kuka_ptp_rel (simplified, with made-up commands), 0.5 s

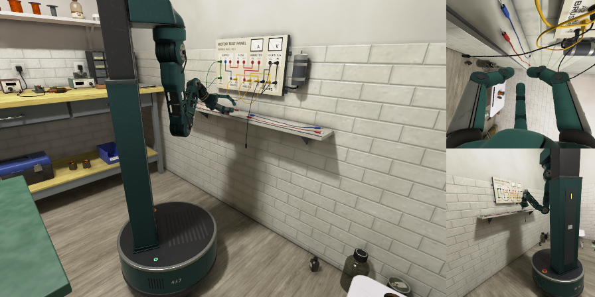R joints -56 2 139 -33 -107 82, 414 144 870, 86 -41 -28, -3 -60 80, 27, tips 0 -22 152, 19 11 152, -19 11 152. Torso joints 518. Base. Camera -40 -1054 1133, 30 88 -37, 95 -32 1

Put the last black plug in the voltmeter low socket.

PTP_REL {A1 21.32, A2 -5.16, A3 -12.09, A4 21.22, A5 -0.62, A6 -38.17}
GRIP(27.2)
